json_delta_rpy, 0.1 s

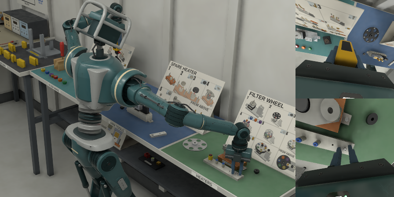R 283 -689 28, 0 0 -100, 50 -86 0, 22. L 455 440 317, 1 -1 -100, 1 -100 1, 42. Base. Camera -1164 -1773 1193, 59 69 -42, 77 -64 1

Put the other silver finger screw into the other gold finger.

{"right": {"grip": 0.00}, "left": {"grip": 0.29}}
